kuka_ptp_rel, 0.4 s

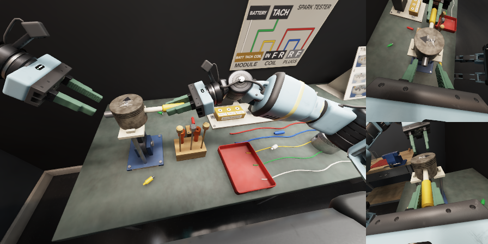R joints 107 44 -75 105 -44 40 -57, 509 -19 225, -1 96 -26, 100 2 0, 23. L joints -15 129 53 102 150 -60 121, 502 180 272, 0 -65 -76, -100 -1 0, 46. Torso joints 348. Base. Head -9 46. Camera 213 -12 469, 68 -11 -72, -15 -99 0

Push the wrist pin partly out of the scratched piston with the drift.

R: PTP_REL {A1 0.13, A2 -0.53, A3 -0.23, A4 -0.07, A5 -0.38, A6 -0.42, A7 0.39}
R: GRIP(0.1)
